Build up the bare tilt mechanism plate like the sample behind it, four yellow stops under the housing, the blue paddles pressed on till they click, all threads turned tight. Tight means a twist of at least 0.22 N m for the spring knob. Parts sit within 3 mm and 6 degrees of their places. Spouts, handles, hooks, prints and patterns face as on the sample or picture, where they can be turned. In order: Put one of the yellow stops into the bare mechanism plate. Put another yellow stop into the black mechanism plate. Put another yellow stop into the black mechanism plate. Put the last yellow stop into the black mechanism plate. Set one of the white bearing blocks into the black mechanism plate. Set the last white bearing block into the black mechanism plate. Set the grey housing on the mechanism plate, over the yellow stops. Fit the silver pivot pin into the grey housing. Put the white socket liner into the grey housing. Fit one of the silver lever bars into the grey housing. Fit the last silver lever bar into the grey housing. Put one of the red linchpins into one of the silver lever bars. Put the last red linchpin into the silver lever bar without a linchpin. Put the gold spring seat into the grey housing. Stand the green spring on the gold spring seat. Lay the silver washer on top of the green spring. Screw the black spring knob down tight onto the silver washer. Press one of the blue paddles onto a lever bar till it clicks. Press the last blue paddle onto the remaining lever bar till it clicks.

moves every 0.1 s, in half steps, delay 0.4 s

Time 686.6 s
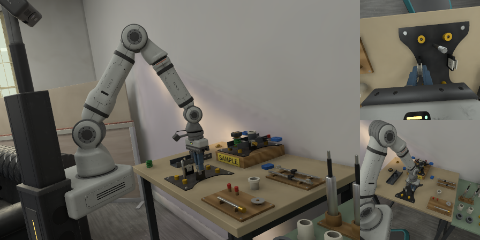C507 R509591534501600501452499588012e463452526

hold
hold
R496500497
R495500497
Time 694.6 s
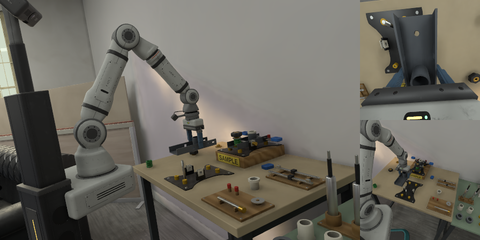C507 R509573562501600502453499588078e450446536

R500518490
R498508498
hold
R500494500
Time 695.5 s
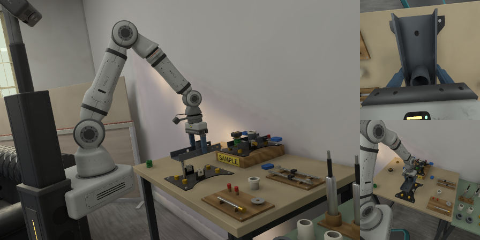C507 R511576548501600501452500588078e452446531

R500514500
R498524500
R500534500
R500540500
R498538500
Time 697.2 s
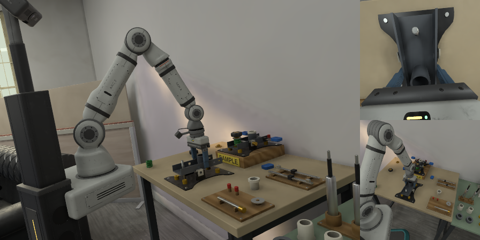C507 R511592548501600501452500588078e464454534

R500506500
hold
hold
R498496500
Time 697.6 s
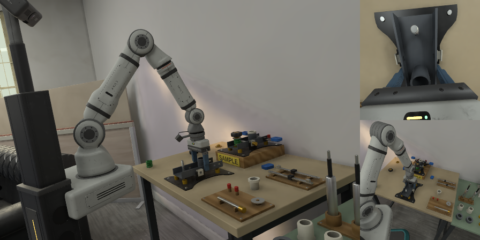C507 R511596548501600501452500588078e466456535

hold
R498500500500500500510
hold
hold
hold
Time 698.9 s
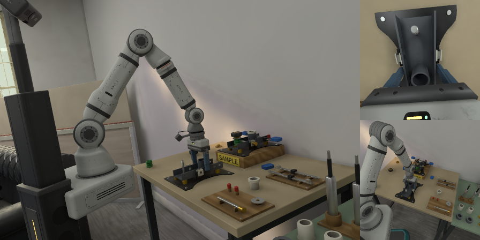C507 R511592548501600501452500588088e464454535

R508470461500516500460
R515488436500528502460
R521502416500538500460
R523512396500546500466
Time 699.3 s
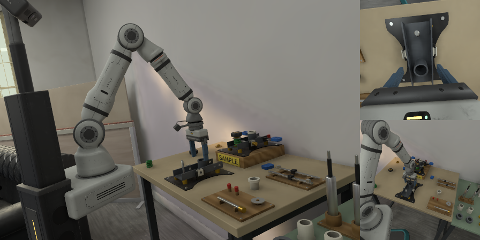C507 R511582547501600501453500588088e458449533

R526514383500550500500
R527514377498554500500
R527514377498554500500
R527512377498554500500
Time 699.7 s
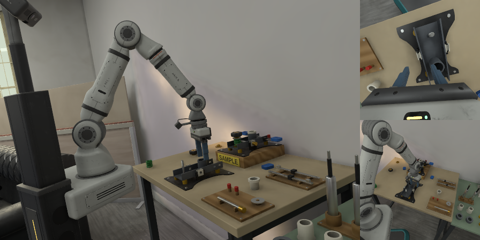C507 R515580530501600501478499598048e458448523

R529514375500554500500
R529514375500554500500
R529514377498554500500
R527514379498554500500
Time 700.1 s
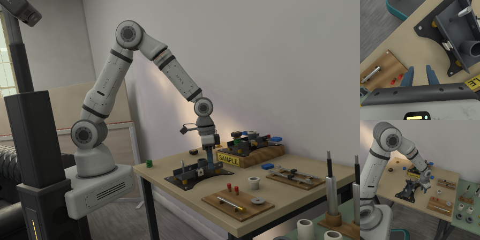C507 R520583507501600501513499599032e462451514

R527514377498554500500
R527514379498554500500
R527512385498552500500
R522510400500544500500
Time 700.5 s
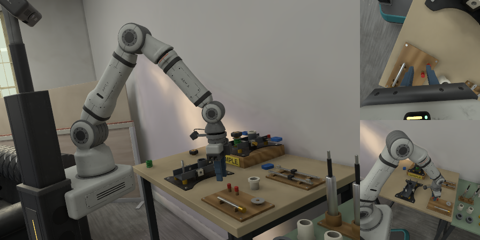C507 R527586478501600501554499584032e468458497

R518508420500536500500
R513506446498524500500
R508504469498514500500
R505502487
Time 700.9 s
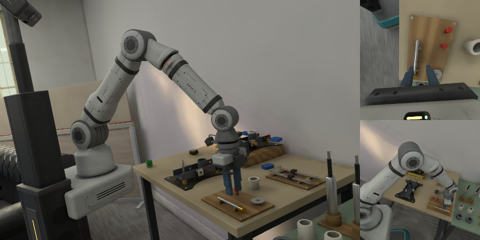C507 R532589454501600501581499559032e471466484

R501500496
hold
R500498500
hold
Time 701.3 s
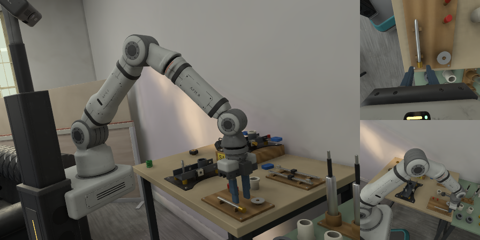C507 R534590446501600500588499548032e473470480

hold
R500508500
R500518500
R500532500
R500540500
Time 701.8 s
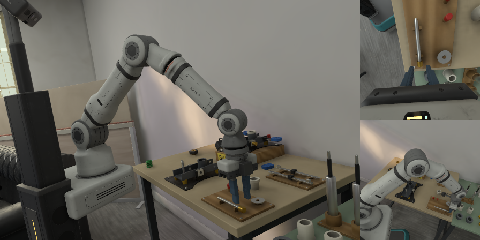C507 R534590446501600500588499548032e473470480

R500536500500502500500
R500522500500502500468
R500510502500500500500
hold
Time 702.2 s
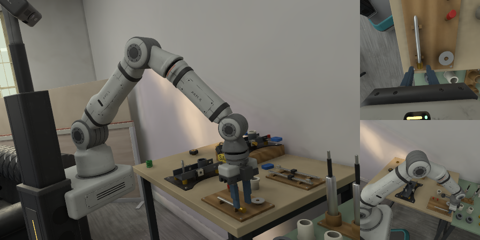C507 R534596446501600500587499548032e475473479

R500500500
hold
hold
R500498500
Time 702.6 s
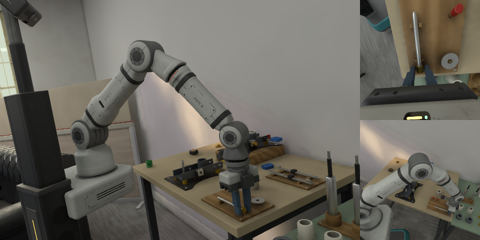C507 R534599446501600500588499548017e476475478

R500490500
R500478500
R499462506
R497454516
R494460538
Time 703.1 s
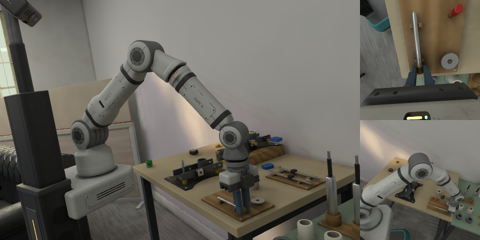C507 R534598446501600500588499548017e476474478

R491474564
R488486589
R484490607
R483492617
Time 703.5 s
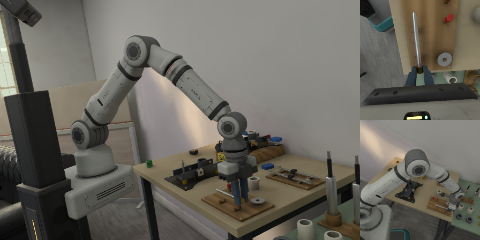C507 R534591448501600500588499548017e473470480

R482490621
R482490621
R483492617
R486502601
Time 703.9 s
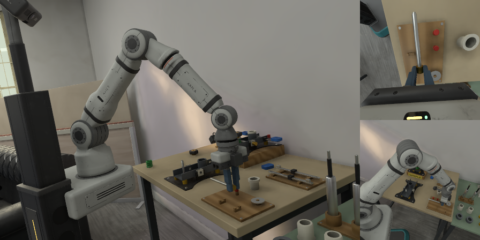C507 R530588470501600499588499548017e470462493

R488514581
R493530554
R496540532
R499536514
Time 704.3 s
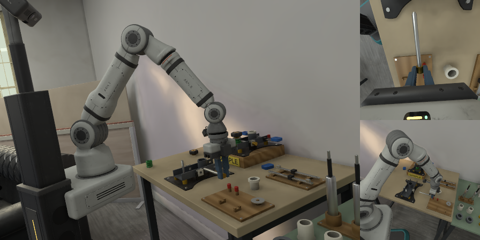C507 R527587495501600499588499548017e468457506

R499526506
hold
hold
R500500498
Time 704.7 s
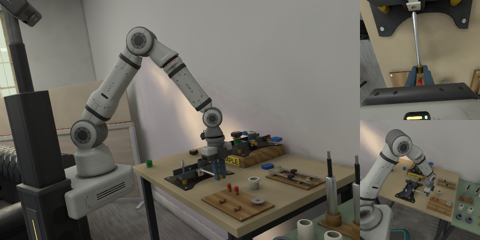C507 R526594503501600500588499548017e472459509

hold
hold
hold
R497498505
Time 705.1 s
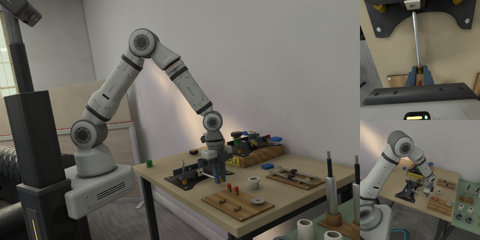C507 R526596503501600500588499548017e473460509

R494498511
R493498513
R493498513
R491500516
R487500522
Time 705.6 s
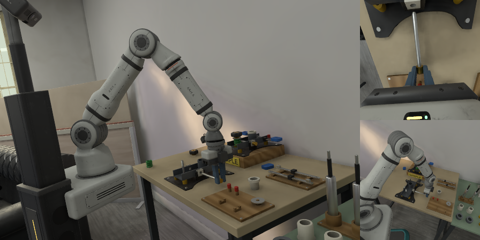C507 R525596503501600500588499548017e473460510

R488498520
R491498514
hold
hold
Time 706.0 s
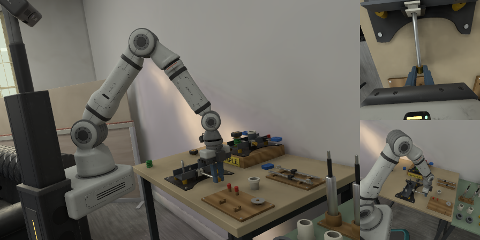C507 R524596506501600500588499548017e473460511

hold
R496500509
R490500518
R484498529
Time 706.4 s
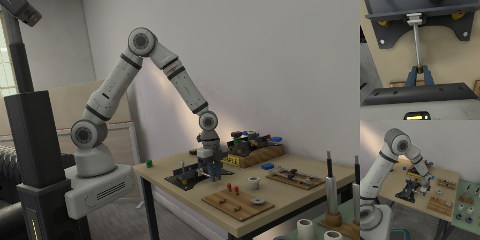C507 R522596509501600500588499548017e472459513

R481498535
R478500538
R478500540
R478498540
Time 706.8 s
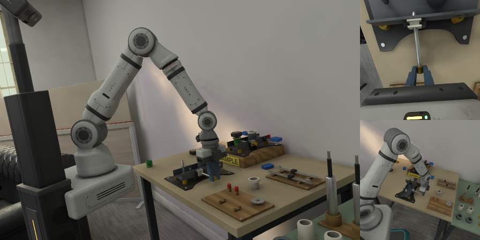C507 R521596512501600500588499548017e472458514

R478498538
R478500538
R480500537
R484500529
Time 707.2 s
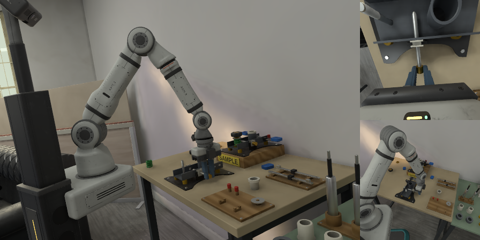C507 R516596520501600500588499548017e470457518

R488498518
R494498509
hold
hold
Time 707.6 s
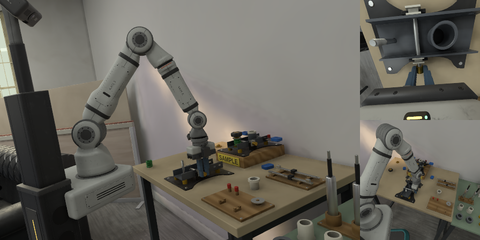C507 R512596528501600500588499548017e468455524

hold
R500500498500502500510
R500500500500502500509
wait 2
R500494500
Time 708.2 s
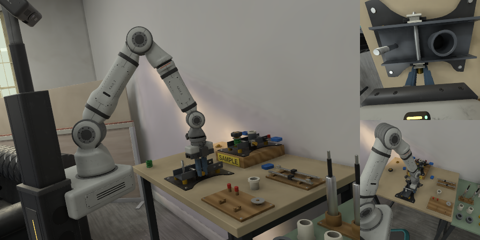C507 R511596530501600500588499548017e467455525

R500486498
R502474498
R505464497
R513464488500500500532
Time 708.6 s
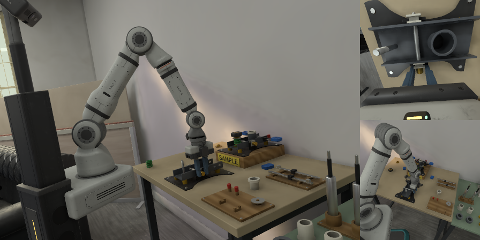C507 R511596530501600500588499547026e467455525

R528476475
R547488460
R566494446
R579494434
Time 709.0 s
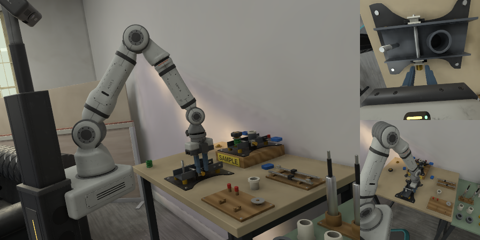C507 R511591529501600500588499547026e464452524

R586494428
R589494424
R591494423
R586494426
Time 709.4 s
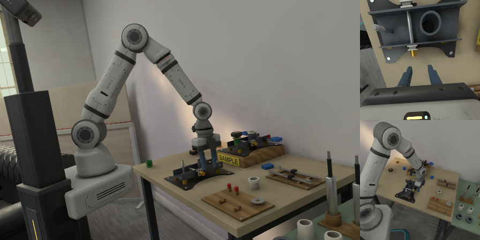C507 R523587520501600500588499547050e467455518

R579494434
R564498448
R547502460
R530508473
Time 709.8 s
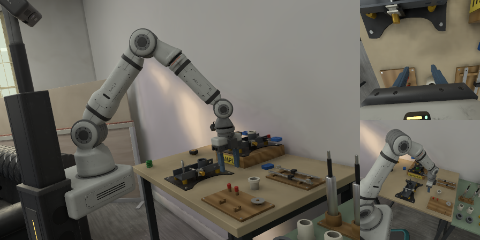C507 R541586504501600501588499547058e476463510

R515514487
R505514497
R502506500
hold
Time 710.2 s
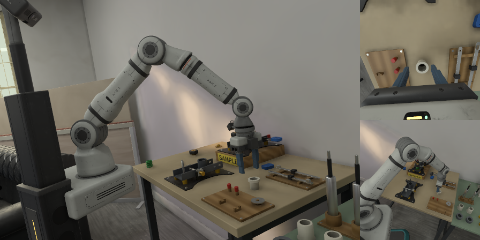C507 R553585494501600500588499547058e481469506

R500500500
hold
R500502500
R500508502
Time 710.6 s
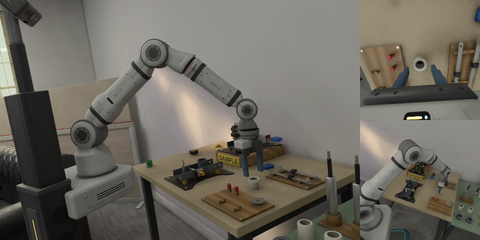C507 R555588493501600500588499547058e483471505

R500518502
R499526504
R500526502
R500520500
R500512500500500500460
R500504500500500500460
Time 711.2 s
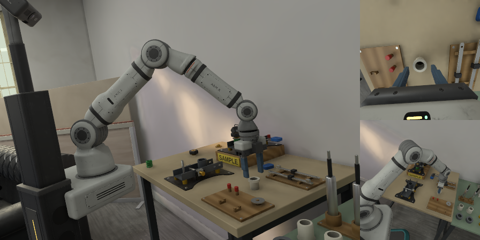C507 R555590493501600500588499547058e484473505

R500500500500500500460
R500498500500500500460
R500500500500500500460
R500500500500500500490
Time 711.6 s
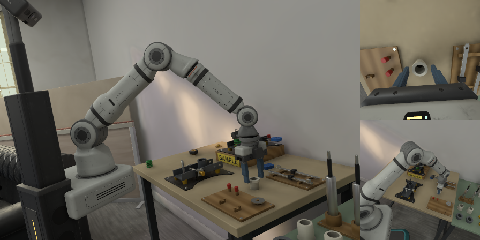C507 R555594493501600500588499547058e485474504

R498494500500500500490
R498486500500500500490
R495476505
R489470516
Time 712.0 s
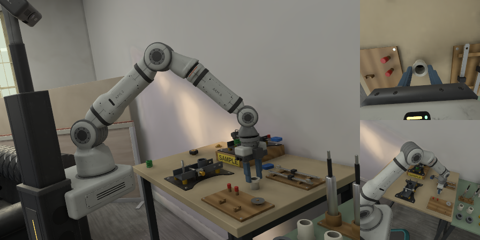C507 R555594493501600500588499547041e485474504

R477468532
R463472550
R450472565
R441470580
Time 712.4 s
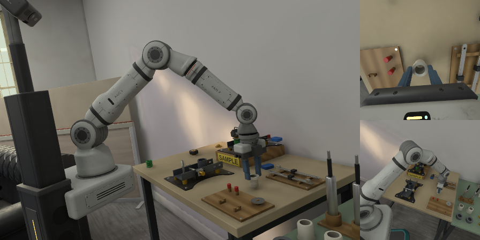C507 R554590494501600500588499547041e483471506

R435466589
R430466592
R430466592
R431466590
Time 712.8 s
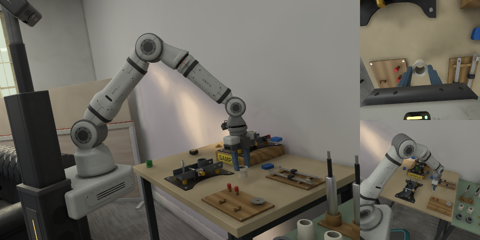C507 R544584507501600500588499547041e475462513

R433466590502498500500
R435466589
R439470581
R447476571
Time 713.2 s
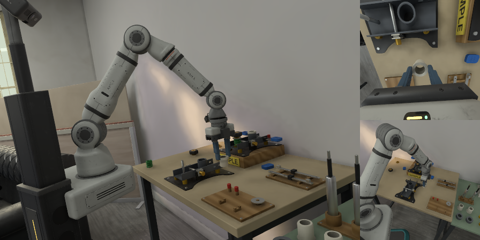C507 R529577527501600500588499547041e464452522

R461490553
R474508536
R485522522500500502500
R494524511
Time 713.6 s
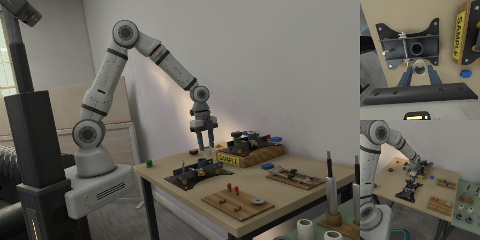C507 R516571544502600500588498548041e452446529

R497516504
R500506500
hold
hold
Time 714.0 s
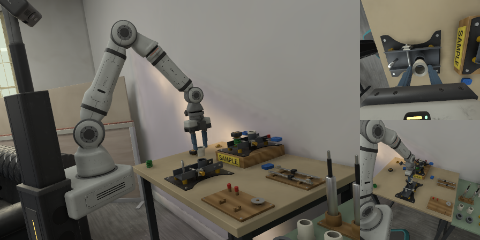C507 R513574550501600500588499548041e453446532

R500506498
R500512498
R500514500
R500516500
R498522500
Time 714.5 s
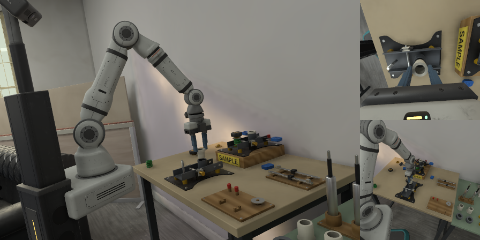C507 R513575550501600500588499548041e453447532

R500528500
R500534500500500500500
R500538500
R500536500
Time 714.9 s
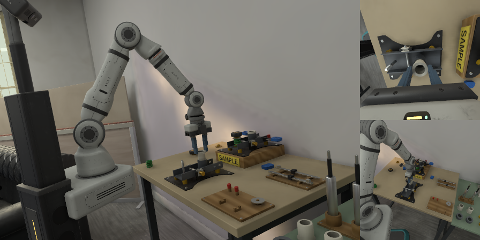C507 R513578549501600500588499548041e455448532

R500532500
R500528500
R500526500
R500522500
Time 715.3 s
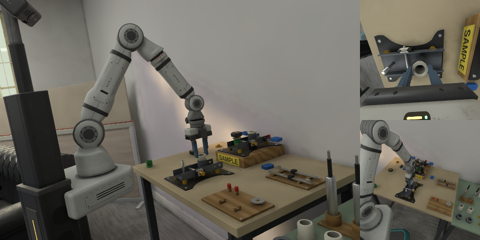C507 R513582549501600501588499548041e459450533

hold
hold
R500512500
R500502500
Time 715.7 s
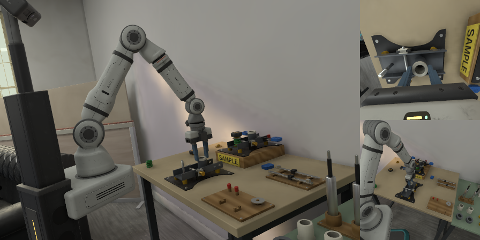C507 R513584549501600501588499548041e460451534

R500500500
R500500500500500500510
hold
hold
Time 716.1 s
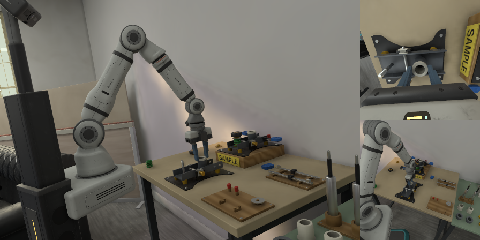C507 R513584549501600501588499548041e459451534

hold
R500498500
R500490500
R502480498
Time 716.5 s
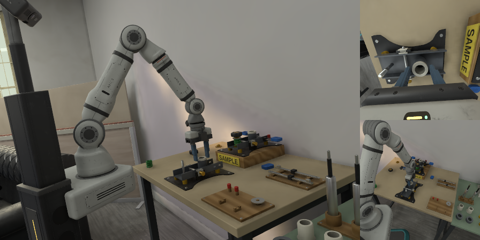C507 R513584549501600501588499548051e460451534

R507468493
R517462487500500500473
R534474474
R553494462
R574510448
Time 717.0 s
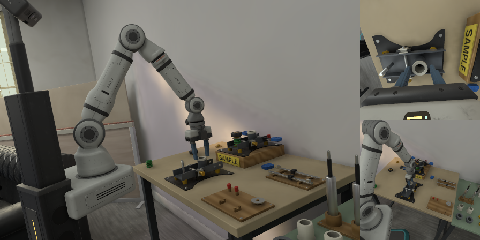C507 R513582549501600501588499548051e457449533

R588514436
R596516430
R600518428
R600518428
